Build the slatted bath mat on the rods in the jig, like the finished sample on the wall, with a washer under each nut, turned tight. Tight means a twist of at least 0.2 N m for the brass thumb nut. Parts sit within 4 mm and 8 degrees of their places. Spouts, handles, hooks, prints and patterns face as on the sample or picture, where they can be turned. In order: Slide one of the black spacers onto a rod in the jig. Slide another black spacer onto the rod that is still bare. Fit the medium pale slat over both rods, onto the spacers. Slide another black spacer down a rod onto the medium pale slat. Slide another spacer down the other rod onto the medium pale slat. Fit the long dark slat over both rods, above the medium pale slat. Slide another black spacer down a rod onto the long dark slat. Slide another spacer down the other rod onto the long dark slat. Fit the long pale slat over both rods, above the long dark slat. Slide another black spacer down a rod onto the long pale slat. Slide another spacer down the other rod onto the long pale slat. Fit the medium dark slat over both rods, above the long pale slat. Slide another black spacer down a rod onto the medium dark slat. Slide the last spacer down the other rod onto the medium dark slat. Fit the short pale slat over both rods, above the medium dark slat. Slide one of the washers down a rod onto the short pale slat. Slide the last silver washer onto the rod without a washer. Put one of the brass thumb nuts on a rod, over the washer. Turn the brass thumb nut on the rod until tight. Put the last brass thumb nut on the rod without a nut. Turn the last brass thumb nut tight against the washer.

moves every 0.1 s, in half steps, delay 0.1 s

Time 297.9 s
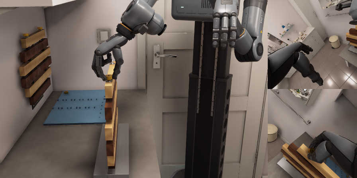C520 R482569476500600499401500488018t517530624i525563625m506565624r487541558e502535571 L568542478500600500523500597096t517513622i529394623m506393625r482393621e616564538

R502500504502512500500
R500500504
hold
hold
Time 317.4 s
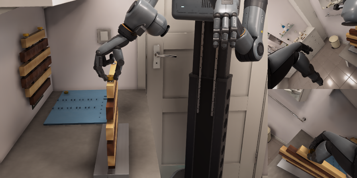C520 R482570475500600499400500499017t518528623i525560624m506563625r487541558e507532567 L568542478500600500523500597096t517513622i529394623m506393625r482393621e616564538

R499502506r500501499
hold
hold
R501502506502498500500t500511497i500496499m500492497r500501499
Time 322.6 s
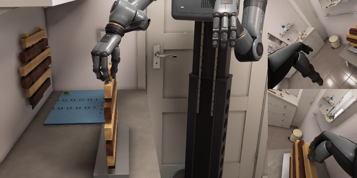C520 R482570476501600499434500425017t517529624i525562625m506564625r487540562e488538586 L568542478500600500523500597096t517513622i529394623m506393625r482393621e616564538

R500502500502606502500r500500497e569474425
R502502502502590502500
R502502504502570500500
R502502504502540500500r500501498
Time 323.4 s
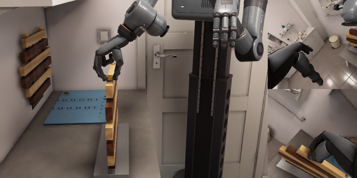C520 R482570476500600500400500500017t517529624i525562625m506563625r487541557e506531567 L568542478500600500523500597096t517513622i529394623m506393625r482393621e616564538

Rt500504499i500498499m500498499
R502502504500494500500t500499500i500501500m500501500r500499501
R500502504500470500500t500499500i500501500m500501500r500499500
R498500502500444500500t500498500i500502500m500502500
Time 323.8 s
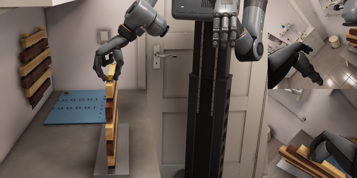C520 R482570476499600500400499495020t518527624i525563625m506564625r487542557e506532568 L568542478500600500523500597096t517513622i529394623m506393625r482393621e616564538

R496500502500418498500t499498500i500502500m500503500e435530562
R498500502500400498500t499495500i501506500m500506500r500499502
R500498502498394500500i501506500r500499505
R500496500498392500500t500498500m500503500r500500506
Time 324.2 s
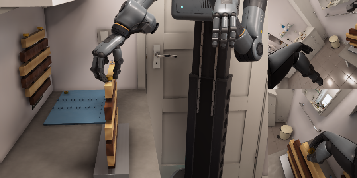C520 R482571476500600500424500435028t517524624i525568625m506569625r487541558e494538580 L568542478500600500523500597096t517513622i529394623m506393625r482393621e616564538

R500496500500390500500i500501500r500499506e444480545
R500498500500394498500t500506499i500497500m500496499r500500506
R500496498498410498500t500508500i500495500m500494500r500500504
R498496498498432498500t500506500i500495500m500494500
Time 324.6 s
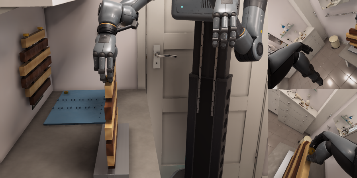C520 R482571477499600501494501400027t517525624i526569625m506569625r487540566e482535590 L568542478500600500523500597096t517513622i529394623m506393625r482393621e616564538

R500496498498462498500t500501500i500495500m500495500
R500498498t500499500i500495500m500494500
Rt500499499i500495500m500499499
R500498500500506500500i499494500m500500499
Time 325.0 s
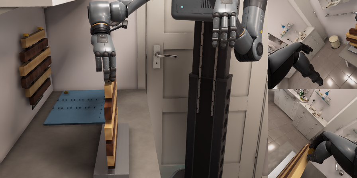C520 R482570477500600500518500402021t517526624i525563625m506563626r487540567e480531589 L568542478500600500523500597096t517513622i529394623m506393625r482393621e616564538

R500498500500530500500t499504499i500499500m500498499
R498500500500556500500t500509499i500498499m500495499r500500499
R500500502502580500500t501513497i500497498m500493498r500500497
R502500500502598500500t502515497i500494498m500491497
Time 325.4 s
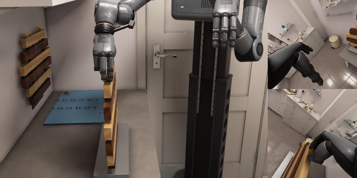C520 R482570477500600500488500401018t517528624i525561625m506564625r487540566e481534590 L568542478500600500523500597096t517513622i529394623m506393625r482393621e616564538

R502502500500608500500t502513497m500490496r500500497
R502502502500610500500r500500497
R500502502502610500500r500500497
R500502502502606502500r500500497e567476426
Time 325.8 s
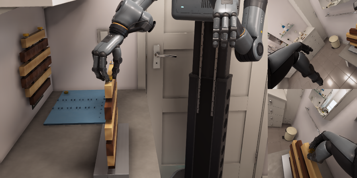C520 R482570476501600499420500440017t518529624i525561625m506563625r487541562e491538583 L568542478500600500523500597096t517513622i529394623m506393625r482393621e616564538

R502502504502590502500r500500497
R502502504502568502500t500509498i500495499m500493498
R500502504502538500500t500503499i500498499m500498499r500500501
R500502504502508500500t500499500i500501500m500501500r500500502
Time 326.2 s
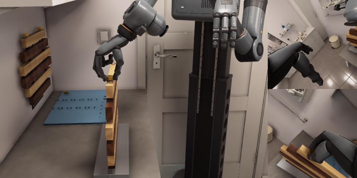C520 R482570476500600499400500497017t518528624i525561625m506563625r487541559e504533569 L568542478500600500523500597096t517513622i529394623m506393625r482393621e616564538

R498502504502472500500i500502500m500502500
R496502504500444500500t500499500i500502500m500502500
R496500504500418500500t500498500i500502500m500503500e436530564
R500498502500400500500t499495500i501506500m500505500r500500501
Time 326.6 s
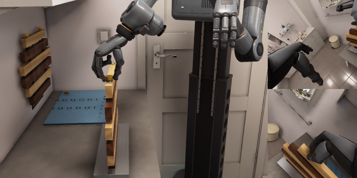C520 R482570476500600500405500470022t518526624i525564625m506566625r487541561e501535572 L568542478500600500523500597096t517513622i529394623m506393625r482393621e616564538

R502498502500392498500i501507500r500500503
R500498502500390498500t499498500r500500504e437496562
R500498500498390500500i500502500r500500504
R500498500498394500500t500506500i500495500m500496500r500500503
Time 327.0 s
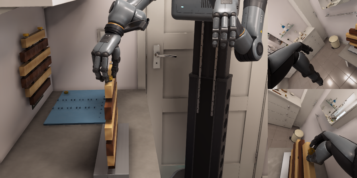C520 R482570477499600501457501410032t517522624i526571625m506570625r487540564e487537586 L568542478500600500523500597096t517513622i529394623m506393625r482393621e616564538

R500498500498410498500t500507500i499494500m500494500
R500496498498430498500t500506500i499494500m500494500
R500496498498462498500t500505500i499493500m500494500
Rt500500499i499493499m500499499
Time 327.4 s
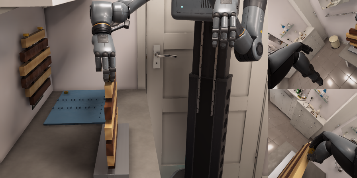C520 R482570477499600500516500401021t517527624i525565625m506565625r487540567e480532589 L568542478500600500523500597096t517513622i529394623m506393625r482393621e616564538

R500498498i499493499
R500498498500506500500t500508498i500497499m500496498
R500498500500528500500t500514497i500496498m500494498r500500497
R500498500500556500500t500513498i500498499m500495499
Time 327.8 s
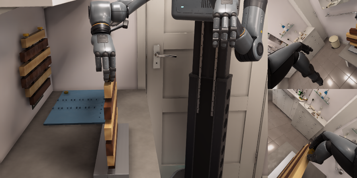C520 R482570477500600500513500401019t517526624i525561625m506563624r487540567e480531589 L568542478500600500523500597096t517513622i529394623m506393625r482393621e616564538

R502500500502582500500t501512498i500497499r500500497
R502500500502600500500t502513497i500496499m500494498r500500497
R502500500500606500500i500494498m500492497r500500497
R500500500500608500500t503514496m500491497r500500497
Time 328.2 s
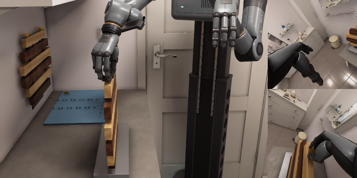C520 R482570476501600500451500413018t516529624i525562625m506564625r487541562e485537588 L568542478500600500523500597096t517513622i529394623m506393625r482393621e616564538

R500502500502610500500t502515496i499493498r500500497e562490432
R500502502502606502500
R502502504502590502500r500501497
R502502504502570502500m500491497
